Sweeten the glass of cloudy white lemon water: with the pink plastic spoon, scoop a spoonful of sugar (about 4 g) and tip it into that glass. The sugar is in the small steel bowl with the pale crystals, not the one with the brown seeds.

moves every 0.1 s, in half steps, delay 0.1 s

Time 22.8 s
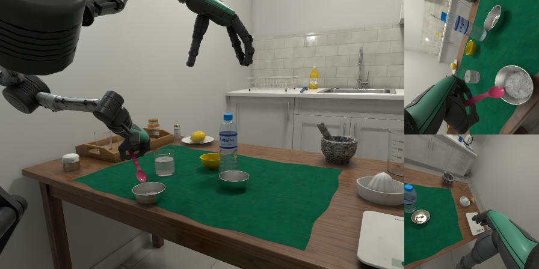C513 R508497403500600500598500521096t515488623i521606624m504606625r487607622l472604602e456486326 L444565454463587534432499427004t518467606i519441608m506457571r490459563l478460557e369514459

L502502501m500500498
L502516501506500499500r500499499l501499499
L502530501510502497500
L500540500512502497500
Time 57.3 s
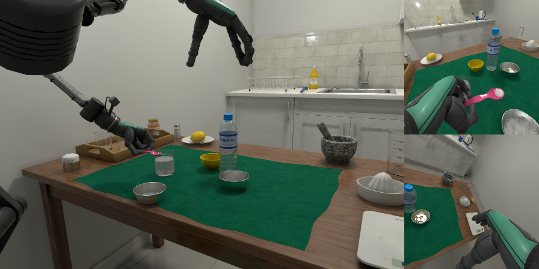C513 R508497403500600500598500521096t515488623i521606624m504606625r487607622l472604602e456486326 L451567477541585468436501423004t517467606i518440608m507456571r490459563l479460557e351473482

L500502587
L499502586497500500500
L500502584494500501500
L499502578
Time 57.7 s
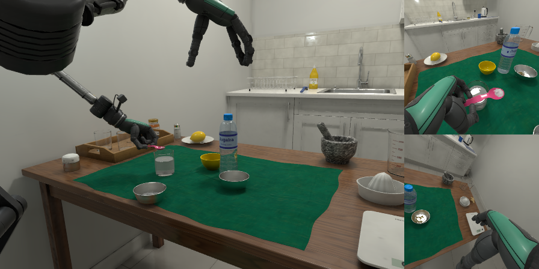C513 R508497403500600500598500521096t515488623i521606624m504606625r487607622l472604602e456486326 L451568495540584464436498423004t517467606i518440608m507456571r490459563l479460557e354472483

L500500568497500500500
L499502550
L500500533499500502500
L500500516
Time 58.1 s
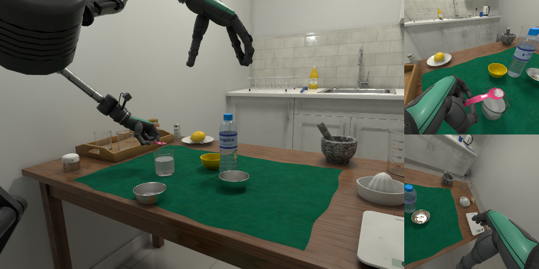C513 R508497403500600500598500521096t515488623i521606624m504606625r487607622l472604602e456486326 L451568506540584463436497423004t517467606i518440608m507456571r490459563l479460557e357472484

L501498506500500500500
hold
hold
hold
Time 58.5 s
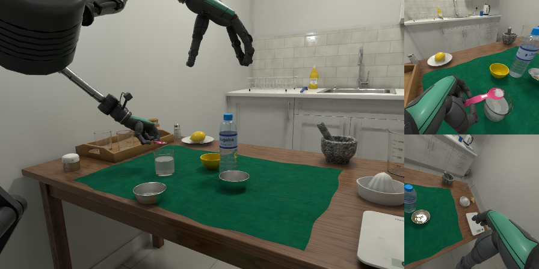C513 R508497403500600500598500521096t515488623i521606624m504606625r487607622l472604602e456486326 L451568508540584463436497423004t517467606i518440608m507456571r490459563l479460557e358472484

hold
hold
hold
hold
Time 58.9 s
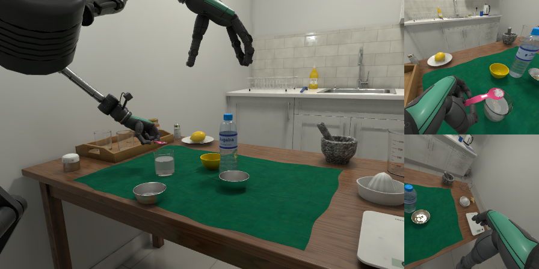C513 R508497403500600500598500521096t515488623i521606624m504606625r487607622l472604602e456486326 L451568508540584463436497423004t517467606i518440608m507456571r490459563l479460557e358472484

hold
hold
hold
hold
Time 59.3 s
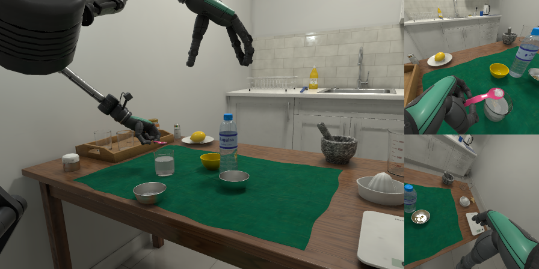C513 R508497403500600500598500521096t515488623i521606624m504606625r487607622l472604602e456486326 L451568508540584463436497423004t517467606i518440608m507456571r490459563l479460557e358472484

hold
hold
hold
hold
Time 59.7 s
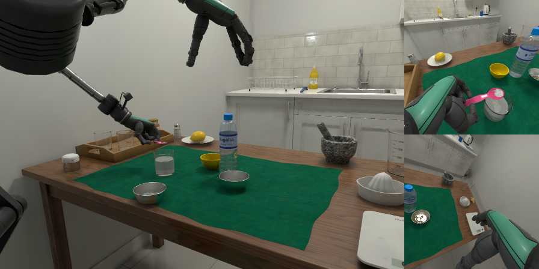C513 R508497403500600500598500521096t515488623i521606624m504606625r487607622l472604602e456486326 L451568508540584463436497423004t517467606i518440608m507456571r490459563l479460557e358472484

hold
hold
hold
hold
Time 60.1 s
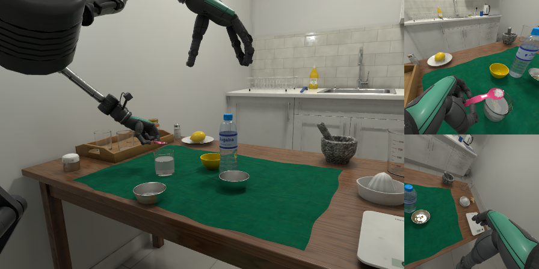C513 R508497403500600500598500521096t515488623i521606624m504606625r487607622l472604602e456486326 L451568508540584463436497423004t517467606i518440608m507456571r490459563l479460557e358472484

hold
hold
hold
hold
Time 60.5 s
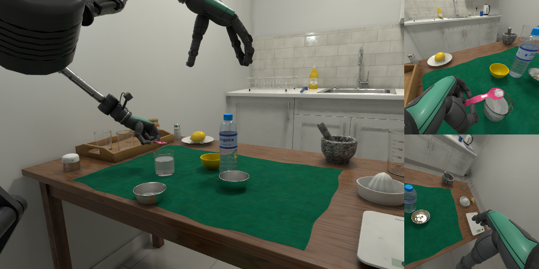C513 R508497403500600500598500521096t515488623i521606624m504606625r487607622l472604602e456486326 L451568508540584463436497423004t517467606i518440608m507456571r490459563l479460557e358472484

hold
hold
hold
hold
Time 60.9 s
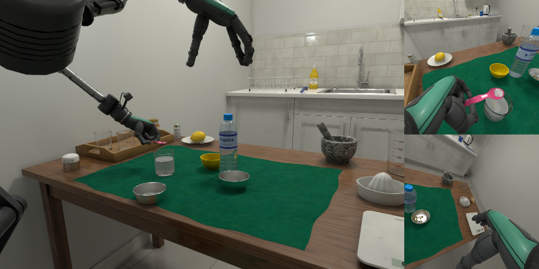C513 R508497403500600500598500521096t515488623i521606624m504606625r487607622l472604602e456486326 L451568508540584463436497423004t517467606i518440608m507456571r490459563l479460557e358472484

hold
hold
hold
hold
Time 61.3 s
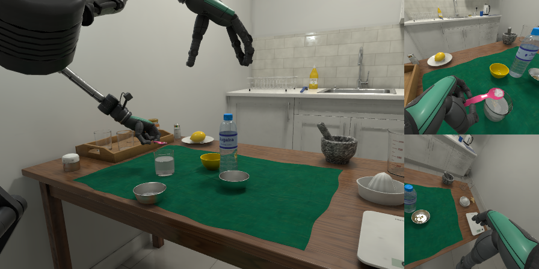C513 R508497403500600500598500521096t515488623i521606624m504606625r487607622l472604602e456486326 L451568508540584463436497423004t517467606i518440608m507456571r490459563l479460557e358472484

hold
hold
hold
hold
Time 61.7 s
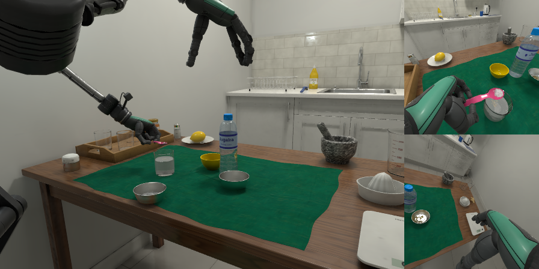C513 R508497403500600500598500521096t515488623i521606624m504606625r487607622l472604602e456486326 L451568508540584463436497423004t517467606i518440608m507456571r490459563l479460557e358472484

hold
hold
hold
hold
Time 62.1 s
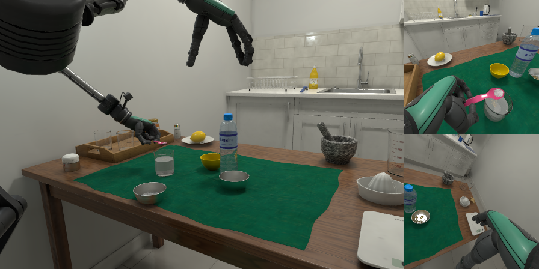C513 R508497403500600500598500521096t515488623i521606624m504606625r487607622l472604602e456486326 L451568508540584463436497423004t517467606i518440608m507456571r490459563l479460557e358472484

hold
hold
hold
hold
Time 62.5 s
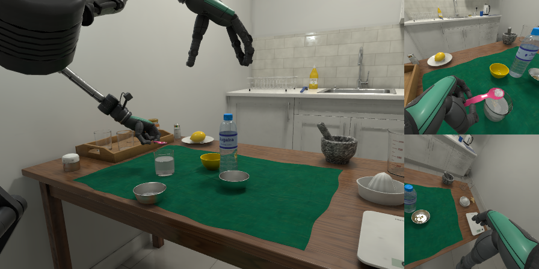C513 R508497403500600500598500521096t515488623i521606624m504606625r487607622l472604602e456486326 L451568508540584463436497423004t517467606i518440608m507456571r490459563l479460557e358472484

hold
hold
hold
hold
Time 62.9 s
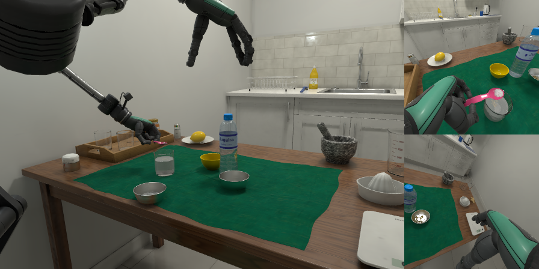C513 R508497403500600500598500521096t515488623i521606624m504606625r487607622l472604602e456486326 L451568508540584463436497423004t517467606i518440608m507456571r490459563l479460557e358472484

hold
hold
hold
hold
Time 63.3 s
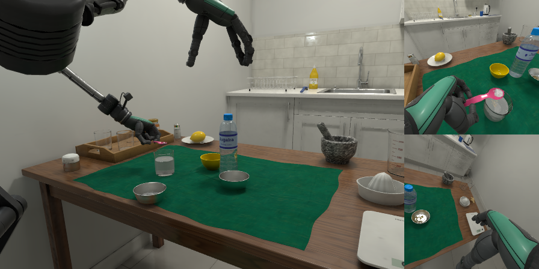C513 R508497403500600500598500521096t515488623i521606624m504606625r487607622l472604602e456486326 L451568508540584463436497423004t517467606i518440608m507456571r490459563l479460557e358472484

hold
hold
hold
hold
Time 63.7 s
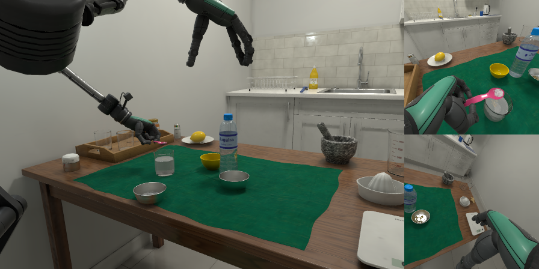C513 R508497403500600500598500521096t515488623i521606624m504606625r487607622l472604602e456486326 L451568508540584463436497423004t517467606i518440608m507456571r490459563l479460557e358472484

hold
hold
hold
hold
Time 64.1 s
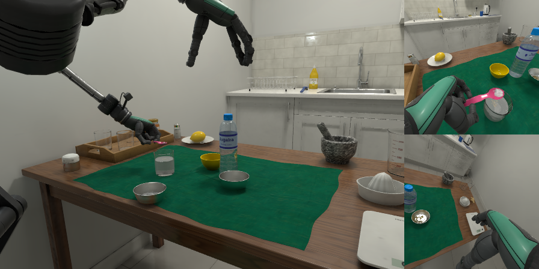C513 R508497403500600500598500521096t515488623i521606624m504606625r487607622l472604602e456486326 L451568508540584463436497423004t517467606i518440608m507456571r490459563l479460557e358472484

hold
hold
hold
hold
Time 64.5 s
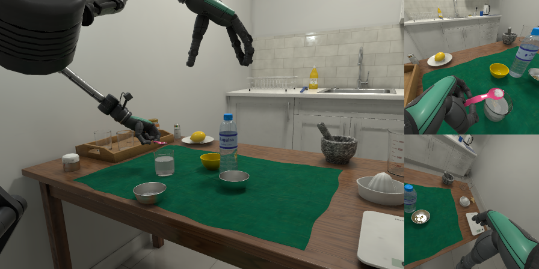C513 R508497403500600500598500521096t515488623i521606624m504606625r487607622l472604602e456486326 L451568508540584463436497423004t517467606i518440608m507456571r490459563l479460557e358472484

hold
hold
hold
hold
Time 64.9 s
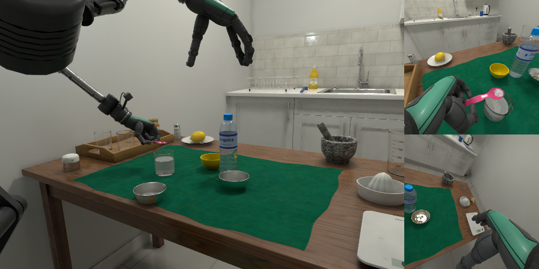C513 R508497403500600500598500521096t515488623i521606624m504606625r487607622l472604602e456486326 L451568508540584463436497423004t517467606i518440608m507456571r490459563l479460557e358472484

hold
hold
L500494500508500503500
L500490500518500506500
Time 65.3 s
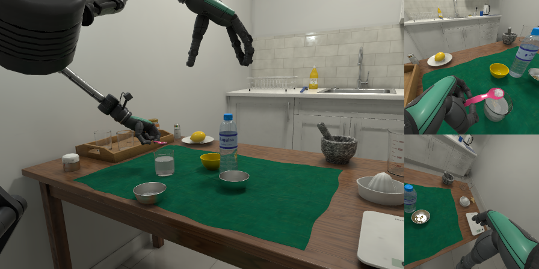C513 R508497403500600500598500521096t515488623i521606624m504606625r487607622l472604602e456486326 L451568508540584463436497423004t517467606i518440608m507456571r490459563l479460557e358472484

L503484500528502509500
L502482497533502513500
L502480497534500514500
L499482494534500514500
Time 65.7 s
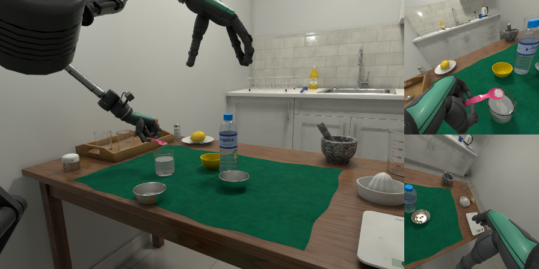C513 R508497403500600500598500521096t515488623i521606624m504606625r487607622l472604602e456486326 L451565508532593482435508424004t517467606i518440608m507456571r490459563l479460557e358467485

L502482494534500514500
L503482492536500516500
L505482491536500516500
L505482491536500513500
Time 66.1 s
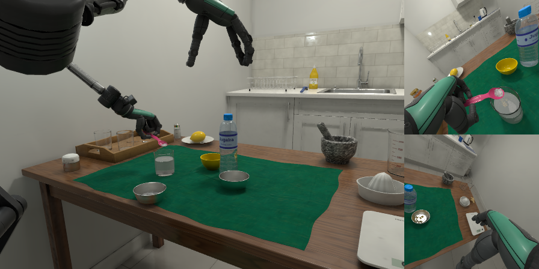C513 R508497403500600500598500521096t515488623i521606624m504606625r487607622l472604602e456486326 L451561508520597510434521428004t517467606i518440608m507456571r490459563l479460557e359466485

L506484489536500513500
L504486488534500514500
L506486487534500514500
L506486487536500513500
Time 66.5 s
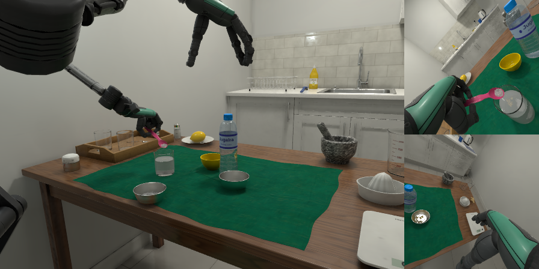C513 R508497403500600500598500521096t515488623i521606624m504606625r487607622l472604602e456486326 L452558506510593535431532435004t517467606i518440608m507456571r490459563l479460557e360472484

L507486485536500513500e516538492
L507488485534500514500
L508488483534500514500
L506492482536500516500
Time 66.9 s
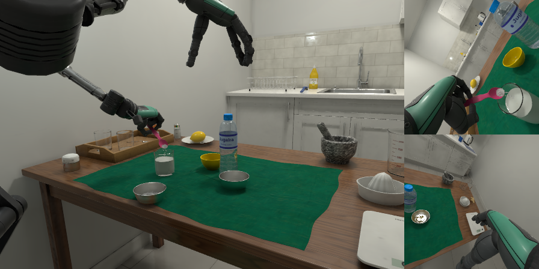C513 R508497403500600500598500521096t515488623i521606624m504606625r487607622l472604602e456486326 L452555504502583555427539443004t517467606i518440608m507456571r490459563l479460557e362478483

L508492481537500514500
L508492481536500513500
L506494482534500514500
L506496482533500513500
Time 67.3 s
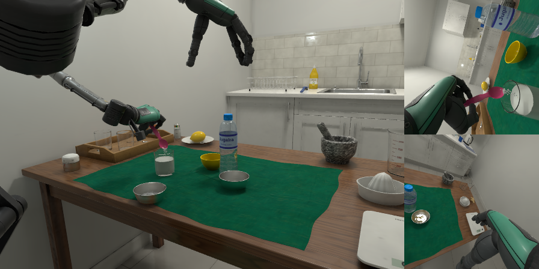C513 R508497403500600500598500521096t515488623i521606624m504606625r487607622l472604602e456486327 L454552501494566575423545455004t517467606i518440608m507456571r490459563l479460557e366488479

L506498487525500510500
L503498490518500506500
hold
hold
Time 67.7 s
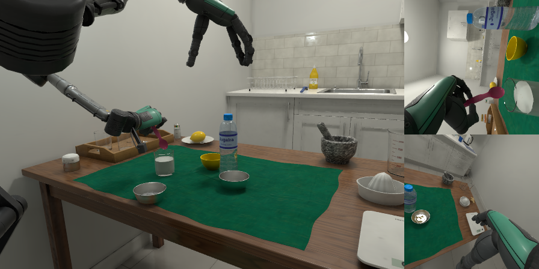C513 R508497403500600500598500521096t515488623i521606624m504606625r487607622l472604602e456486327 L455551499490551585420547462004t517467606i518440608m507456571r490459563l479460557e370495476

L500500500
hold
hold
L499494504493496502500
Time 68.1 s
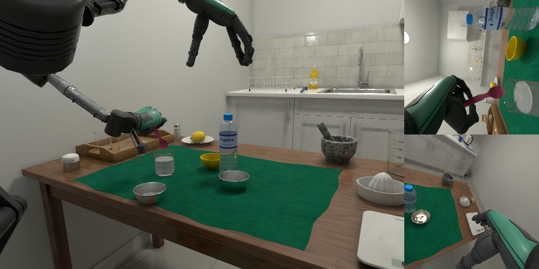C513 R508497403500600500598500521096t515488623i521606624m504606625r487607622l472604602e456486326 L455551499490551585420547462004t517467606i518440608m507456571r490459563l479460557e370495475

L500486510486492504500
L502480514479488507500
L501478511474486510500
L497482490473488509500
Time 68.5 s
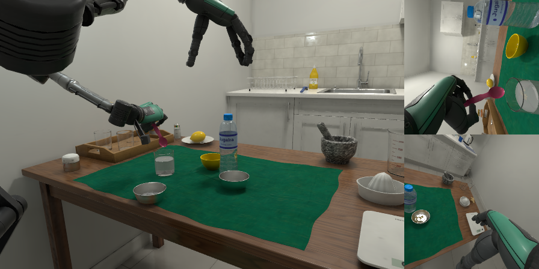C513 R508497403500600500598500521096t515488623i521606624m504606625r487607622l472604602e456486326 L454548501480562576421536450004t517467606i518440608m507456571r490459563l479460557e370492477

L493486461475492506500
L489494430479498507500e503496502
L486498410482502506500
L485500402483504505500
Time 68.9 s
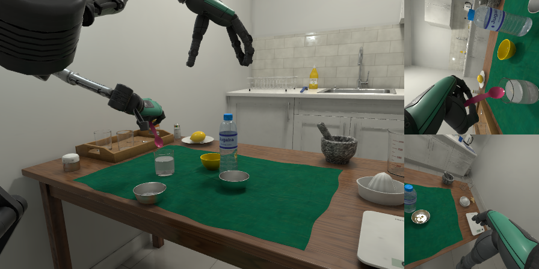C513 R508497403500600500598500521096t515488623i521606624m504606625r487607622l472604602e456486327 L452547490476571566421525444004t517467606i518440608m507456571r490459563l479460557e370490478

L485504402482504506500
L487508403482504506500
L487514406483504505500
L488534419486502504500
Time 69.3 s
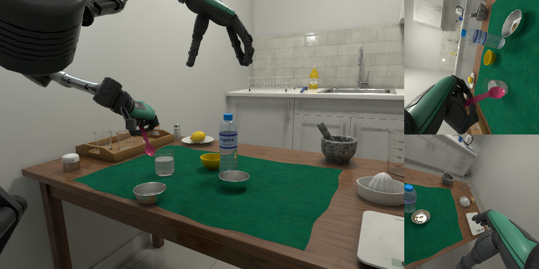C513 R508497403500600500598500521096t515488623i521606624m504606625r487607622l472604602e456486326 L449549469475578557419515444004t517467606i518440608m507456571r490459563l479460557e372495475

L489554433489502504500
L493560454490502503500
L497554472
L498538486497500500500
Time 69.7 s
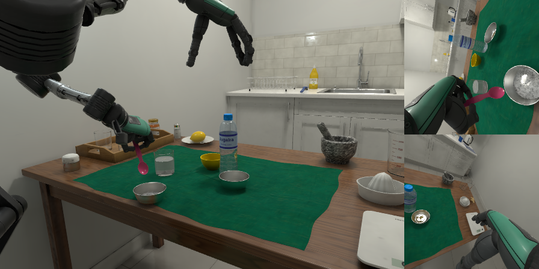C513 R508497403500600500598500521096t515488623i521606624m504606625r487607622l472604602e456486327 L448560456474582551417509444004t517467606i518440608m507456571r490459563l479460557e373503469

L498522493
L498510496
hold
hold
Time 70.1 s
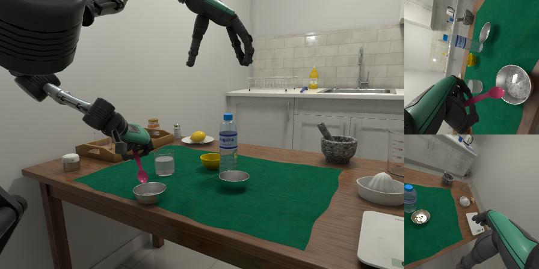C513 R508497403500600500598500521096t515488623i521606624m504606625r487607622l472604602e456486327 L447564454474582551417508444004t517467606i518440608m507456571r490459563l479460557e374506467

hold
L498516499503502502500e507500498
L500536497506504505500
L498544496506506505500
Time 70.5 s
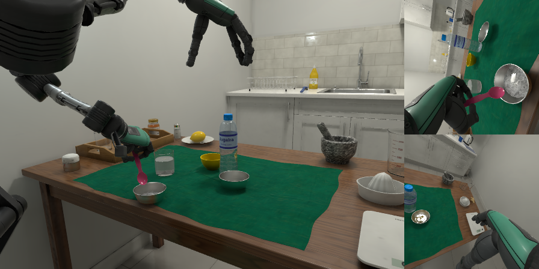C513 R508497403500600500598500521096t515488623i521606624m504606625r487607622l472604602e456486326 L447568454473580553417508445004t517467606i518440608m507456571r490459563l479460557e375506466

L498542496505504504500
L496534499500502500500
L496526499492498497500
L492520497484488495500
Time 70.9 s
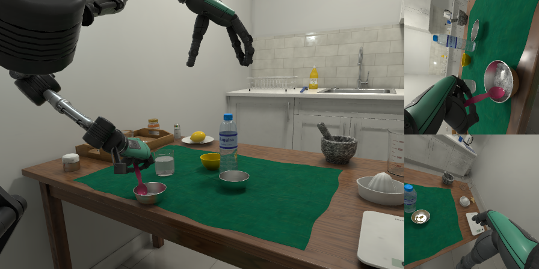C513 R508497403500600500598500521096t515488623i521606624m504606625r487607622l472604602e456486326 L447576454473580553416507446004t517467606i518440608m507456571r490459563l479460557e375509464

L489514494478480493500
L489510491473476492500
L490512490473476492500
L493512489472476491500
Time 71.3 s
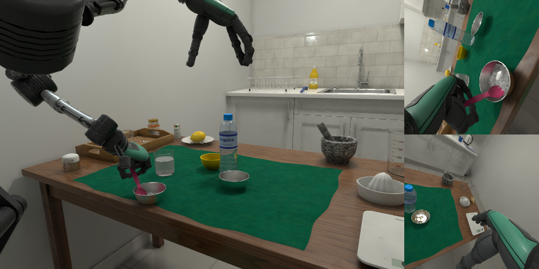C513 R508497403500600500598500521096t515488623i521606624m504606625r487607622l472604602e456486326 L445579452471589536424502434004t517467606i518440608m507456571r490459563l479460557e372509464

L493514489473476489500
L497514488476476486500
L501514486480474484500
L507512485488472480500e496510489
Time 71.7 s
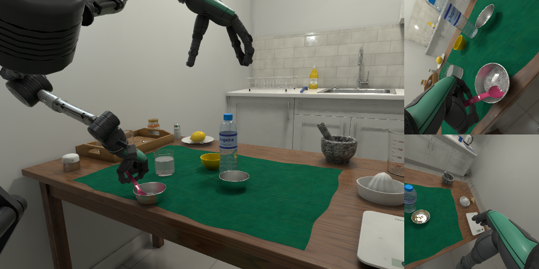C513 R508497403500600500598500521096t515488623i521606624m504606625r487607622l472604602e456486326 L444582448475596513437494422004t517467606i518440608m507456571r490459563l479460557e369509464

L513510487496472479500
L517508491499474479500
L517504495500478477500
L510500497494488472500
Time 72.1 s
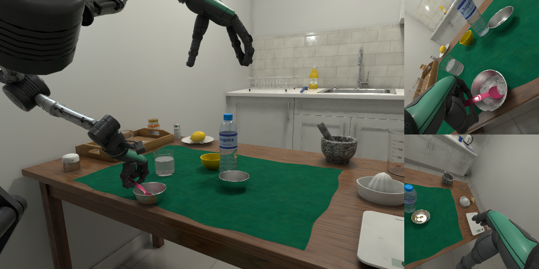C513 R508497403500600500598500521096t515488623i521606624m504606625r487607622l472604602e456486326 L447584446489599505453499412004t517467606i518440608m507456571r490459563l479460557e368512460

L504500498488498467500
L500500500484502465500
L498500503483504466500
L496500505482504468500
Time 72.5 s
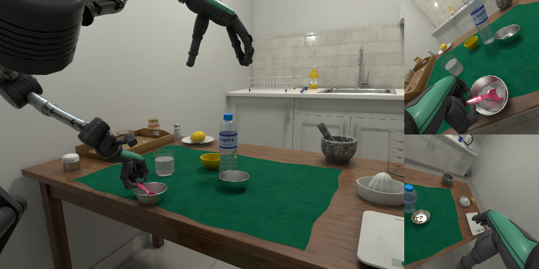C513 R508497403500600500598500521096t515488623i521606624m504606625r487607622l472604602e456486326 L449585445515599495455502411004t517467606i518440608m507456571r490459563l479460557e359509463

L495500506482506468500
L494498511482506468500
L494498511482508471500
L495498509486506476500e479474517
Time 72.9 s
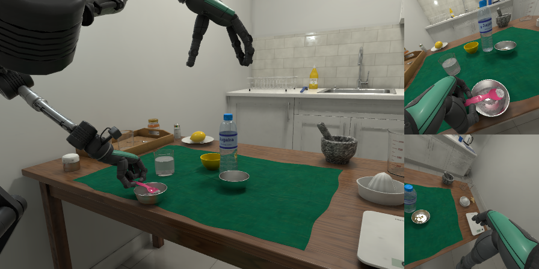C513 R508497403500600500598500521096t515488623i521606624m504606625r487607622l472604602e456486326 L449584446537591481452501413004t517467606i518440608m507456571r490459563l479460557e351502468

L498498506490504484500
hold
L499498502500500497500
hold
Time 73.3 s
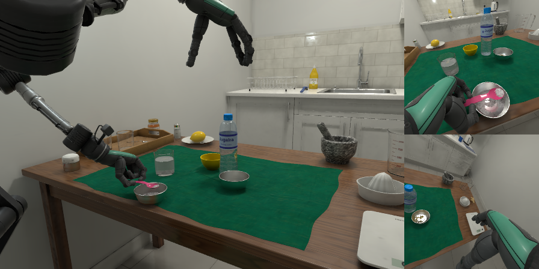C513 R508497403500600500598500521096t515488623i521606624m504606625r487607622l472604602e456486326 L449584447543587476450500413004t517467606i518440608m507456571r490459563l479460557e350500469

hold
L500500500
hold
hold
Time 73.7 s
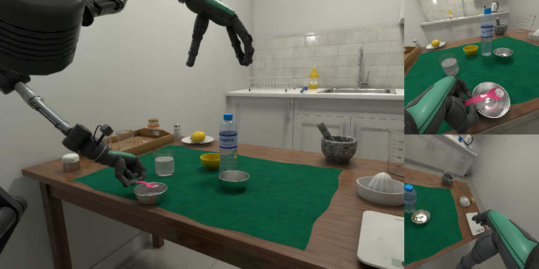C513 R508497403500600500598500521096t515488623i521606624m504606625r487607622l472604602e456486327 L449584447543587476450501413004t517467606i518440608m507456571r490459563l479460557e350500469

hold
hold
hold
hold
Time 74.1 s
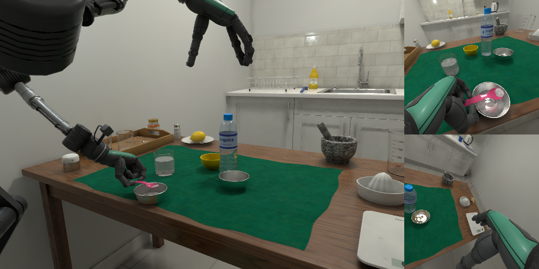C513 R508497403500600500598500521096t515488623i521606624m504606625r487607622l472604602e456486327 L449584447543587476450501413004t517467606i518440608m507456571r490459563l479460557e350500469

hold
hold
hold
hold
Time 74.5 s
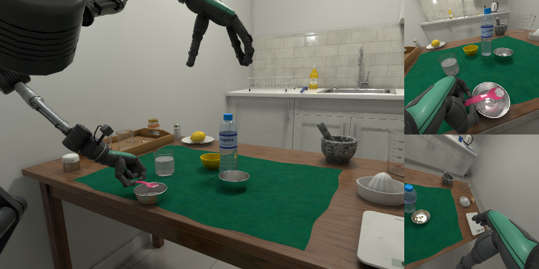C513 R508497403500600500598500521096t515488623i521606624m504606625r487607622l472604602e456486327 L449584447543587476450501413004t517467606i518440608m507456571r490459563l479460557e350500469

hold
hold
hold
hold
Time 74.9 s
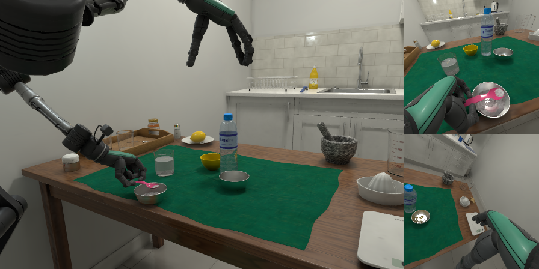C513 R508497403500600500598500521096t515488623i521606624m504606625r487607622l472604602e456486326 L449584447543587476450501413004t517467606i518440608m507456571r490459563l479460557e350500469

hold
hold
hold
hold
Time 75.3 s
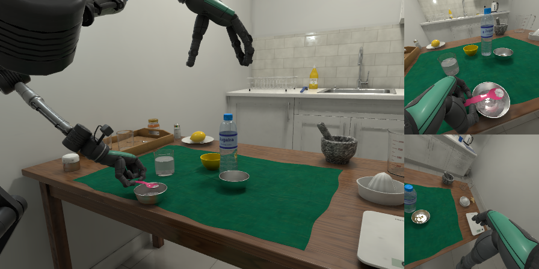C513 R508497403500600500598500521096t515488623i521606624m504606625r487607622l472604602e456486326 L449584447543587476450501413004t517467606i518440608m507456571r490459563l479460557e350500469

hold
hold
hold
hold
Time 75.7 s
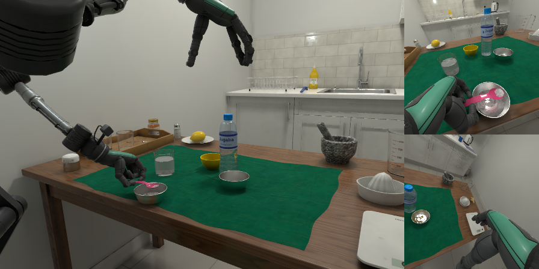C513 R508497403500600500598500521096t515488623i521606624m504606625r487607622l472604602e456486326 L449584447543587476450501413004t517467606i518440608m507456571r490459563l479460557e350500469

hold
hold
hold
hold
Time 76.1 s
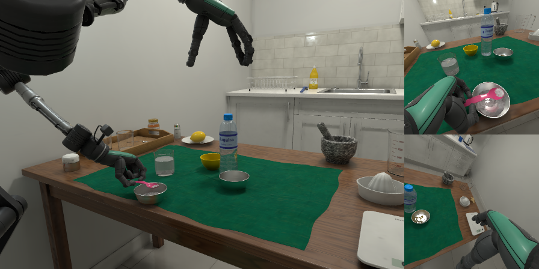C513 R508497403500600500598500521096t515488623i521606624m504606625r487607622l472604602e456486326 L449584447543587476450501413004t517467606i518440608m507456571r490459563l479460557e350500469

hold
hold
hold
hold
